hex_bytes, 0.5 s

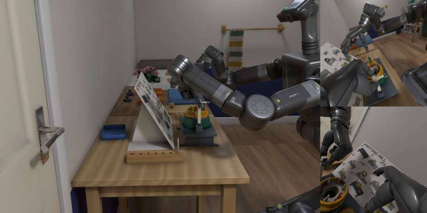R 106 290 1357, -29 94 -19, -89 -34 -30, 96, tips 15 -12 123, 24 105 124, 6 106 125, -10 40 66, -22 39 60. L 151 317 1183, 38 92 8, 3 8 -100, 0, tips 15 -37 124, 16 -59 125, 7 -45 63, -10 -43 56, -22 -42 51. Base. Camera 498, -1 26 96, 100 2 0

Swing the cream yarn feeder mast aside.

8008008008008008000008008008008008008008008008008008008008008008007E481F83F800800800FFF800800800800800800800800800800800800800800800800800800
